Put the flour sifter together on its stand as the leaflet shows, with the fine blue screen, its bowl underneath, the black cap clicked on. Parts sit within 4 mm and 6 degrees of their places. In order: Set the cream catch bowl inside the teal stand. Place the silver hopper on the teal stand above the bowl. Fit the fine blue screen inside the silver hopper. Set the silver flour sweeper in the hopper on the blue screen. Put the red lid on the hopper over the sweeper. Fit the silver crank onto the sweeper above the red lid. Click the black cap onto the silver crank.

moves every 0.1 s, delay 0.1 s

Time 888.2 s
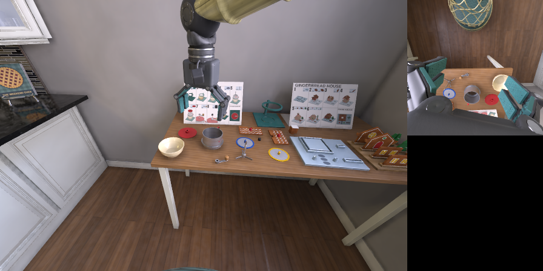C536 R497553353500600500408500540112e579466269

hold
B504500504
B515500515
B529501529
R500502505 B541501541
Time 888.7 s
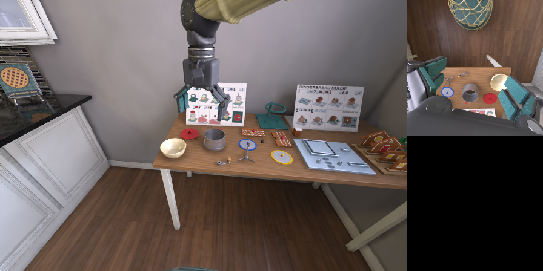C535 R497552353500600500408500540112e579466268

R499502503 B550502549
B556503556
B558503558
B556503555
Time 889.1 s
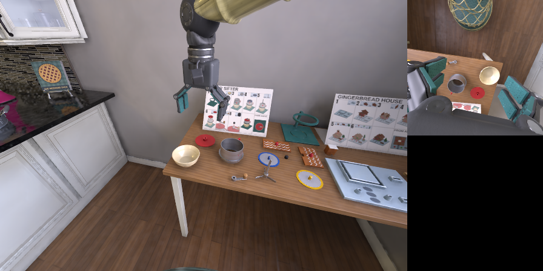C536 R497553352500600500408500540112e579466264

R499500500 B551502549
B542502539
B529501529
B515500513
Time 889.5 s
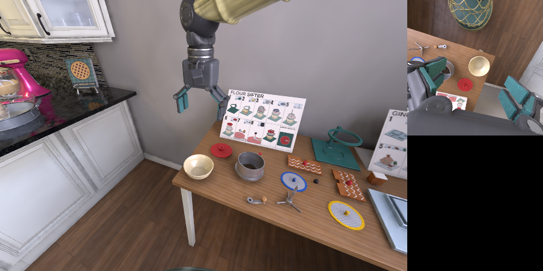C536 R497553352500600499408500540112e579466266

R501498496
hold
hold
hold
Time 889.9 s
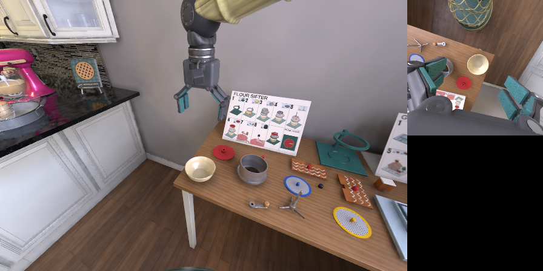C536 R497553352500600500408500540112e579466269

R499500501
hold
hold
hold
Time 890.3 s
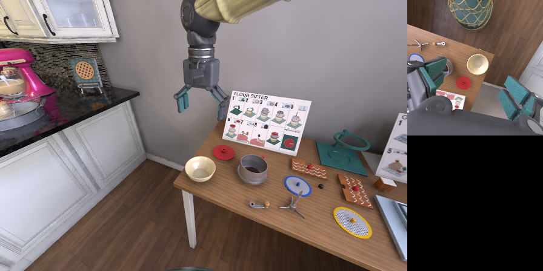C536 R497553353500600500408500540112e579466269

R502507509499494501460
R505516518498486502460
R506530524497480503460
R506541525497475503460e520534543
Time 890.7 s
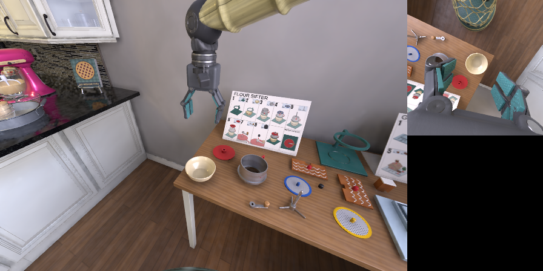C536 R499558358498600498404499526072e582469274

R505546521497473504473e521539545
R505547519497473505500e520540541
R505547518497473505500e518542538
R504548517498473505500e517544536
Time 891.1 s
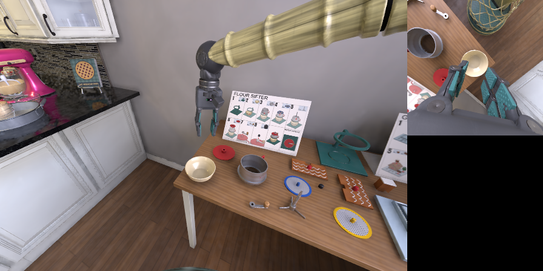C536 R501578367494599490401493485040e590486293

R504548517499473506500e517545533
R504548517499473507500e515546531
R505548517499474507500e514548529
R504547516499475507500e512548526
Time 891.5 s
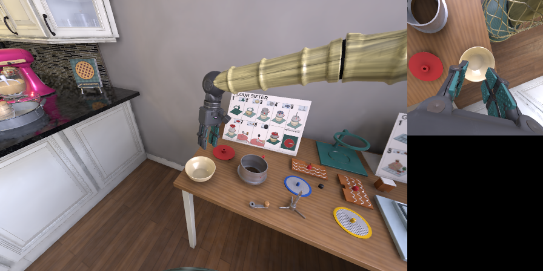C536 R503599375490598484417483447040e597506309

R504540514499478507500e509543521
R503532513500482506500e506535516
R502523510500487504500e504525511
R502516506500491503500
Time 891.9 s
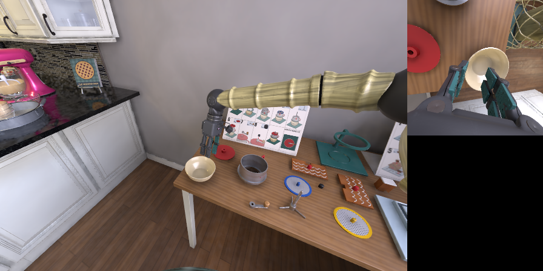C536 R504616381486597479440475424040e602525318

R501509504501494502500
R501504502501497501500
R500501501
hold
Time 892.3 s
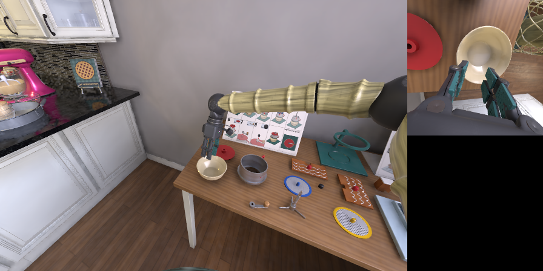C536 R505620382485596478447473420040e602530321

hold
hold
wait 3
R508499501
R516497502
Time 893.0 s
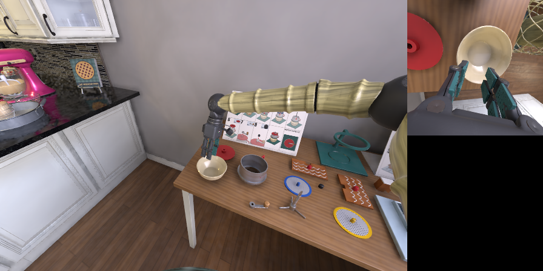C536 R505620383485596478447473420040e602530321

R521496503
R521496504e513502494
R516498503e511504496
R511501502
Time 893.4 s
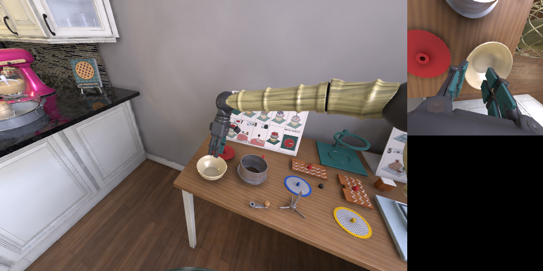C536 R514618384485596478447474420040e608530318

R507502501
R503501500
R501500500
hold
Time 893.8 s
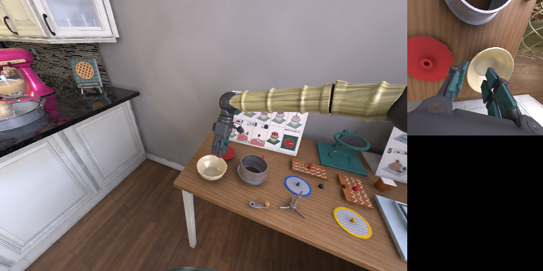C536 R517619384485596478446473420040e610531317

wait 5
R500508500
R501517500
R500522500
R500522500e499513506
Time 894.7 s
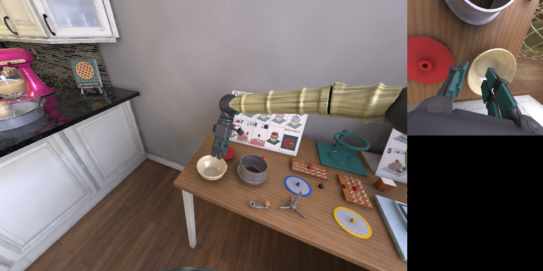C536 R517622384485596478446473420040e610532318

R500518500
R500512500500500500500
R500505500
hold
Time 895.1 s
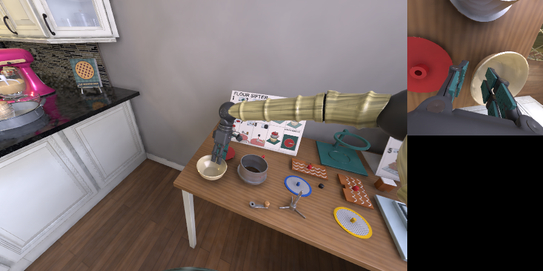C536 R517630384485596478447473420040e610536319

hold
R500500500500500500460
hold
hold
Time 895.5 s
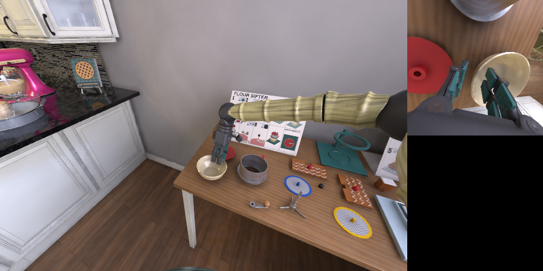C536 R517630385485596478447473420035e610536319

hold
hold
hold
hold
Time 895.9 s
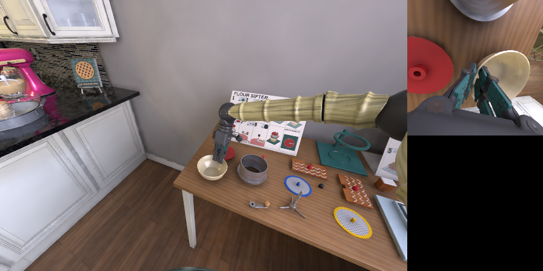C536 R517630385485596477446473420009e610537319

hold
R500499500
R500495500
R500489499
R499481499
R499476500499500500500e500492497
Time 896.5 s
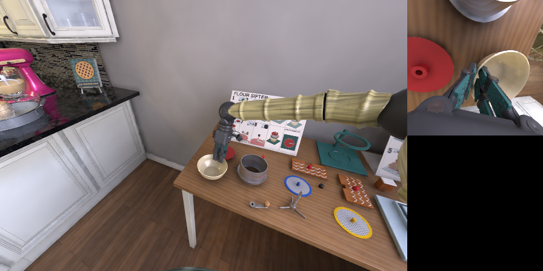C536 R517628384485596478446474420009e610535319

R500479500
R500484500
R500491500
hold
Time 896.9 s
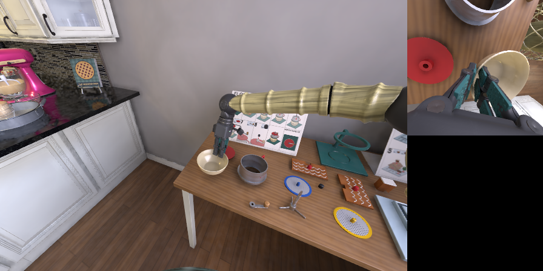C536 R517620384486596478446473420009e610531317

hold
R502486500499493499500
R506470500500485498500
R517460500500478498500e501488494
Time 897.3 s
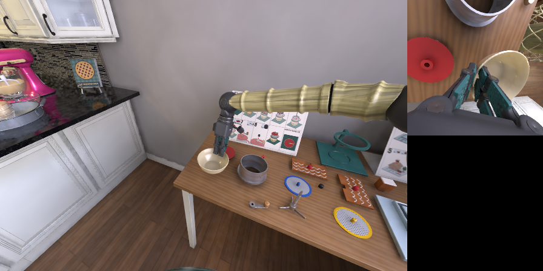C536 R517617384487596477450473418009e609530317

R531458500499473497500e507490491
R544465503499471497500e511491489
R550473503498470497500e515494488
R554482503498471496500e518498488
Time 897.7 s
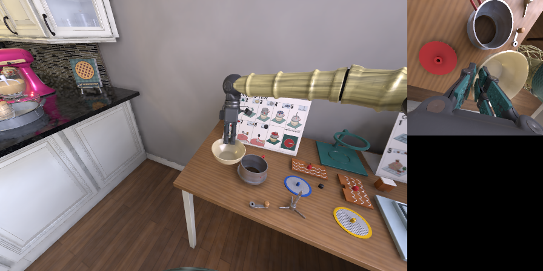C536 R530601385501597475484475404009e611525313

R557489503498471496500e520500487
R559496503497471496500e521502487
R559500503497471496500e521502486
R558505504497471496500e518498485
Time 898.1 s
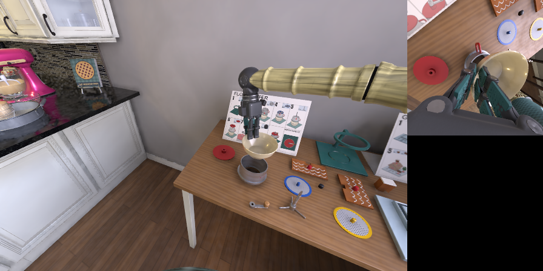C536 R555596386517596476526472408009e620525307

R558507504496470495500e514490483
R557510503496470495500e516494483
R556514502496471495500e521503483
R556518503495471496500e524509483
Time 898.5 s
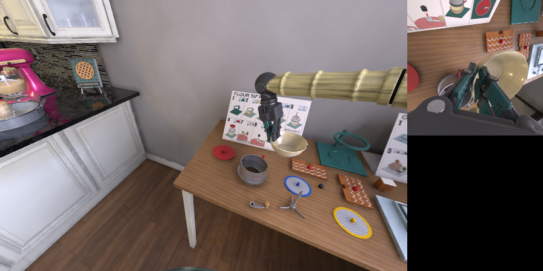C536 R580599388532593483562466430009e629523300

R555520503495471496500e524511484
R553523503495471495500e524512483
R549526503495472495500e522513484
R542526503495475496500e519512486
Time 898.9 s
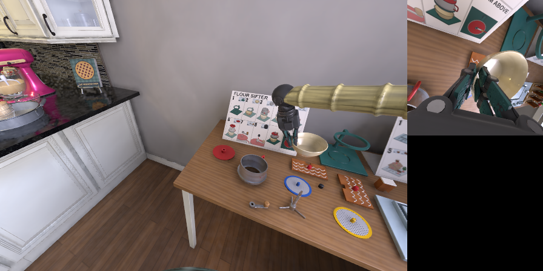C536 R604608389543590493584458466009e639528292

R533522502496480497500e515510489
R523516501497485497500e511508492
R514512500498490498500
R509508500499494498500
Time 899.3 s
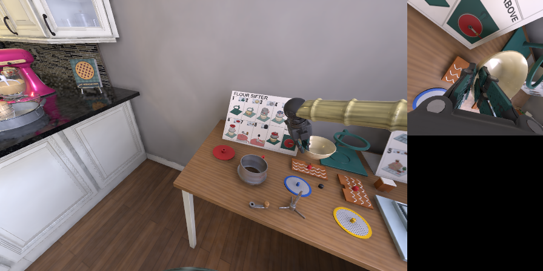C536 R619618390547588502588453496009e646533287

R505504500499497499500
hold
R500499500500500499500
hold
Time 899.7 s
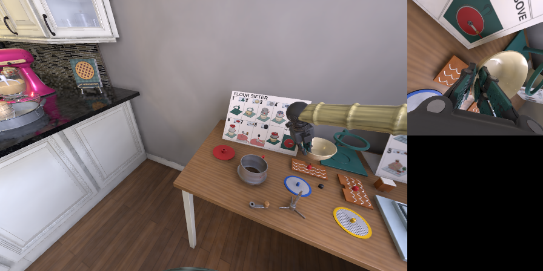C536 R622621390548588503588452502009e647534286

hold
R499499500501500499500
hold
hold
hold
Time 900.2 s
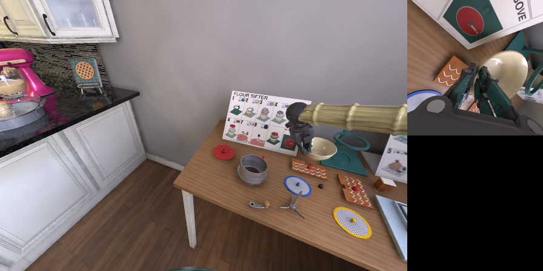C536 R622621390548587504587452502009e647534286

hold
R510502506500498497500
R522506512500496495500
R532510510e506510498
R539511505e511512492
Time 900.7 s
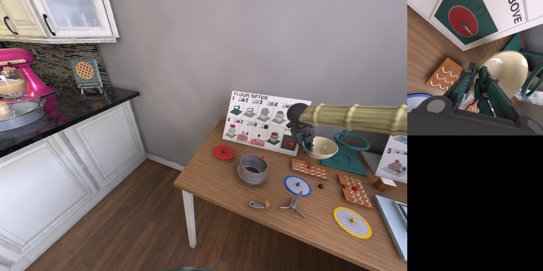C536 R627622393551586505586449504009e647534287

R543508502e512511490
R542504502500500499500e511508489
R539502502e509506491
R536500502e507505493
